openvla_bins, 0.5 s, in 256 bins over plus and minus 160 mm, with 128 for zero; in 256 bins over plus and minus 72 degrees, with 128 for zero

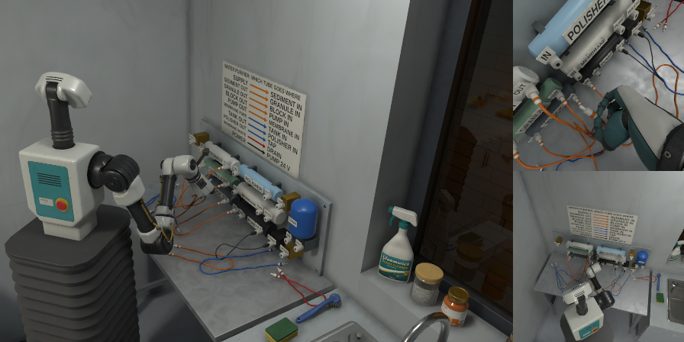R -225 73 1981, -17 18 97, 73 68 0, 0, tips 17 37 107, 20 53 109, 7 45 63, -10 44 56, -22 42 51. Base. Camera 1970, 5 -90 -44

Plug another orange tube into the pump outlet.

143 215 116 110 153 142 0 127 125 130 127 131 130 128 128 128 128 128 128 128 128 128 128 128 128
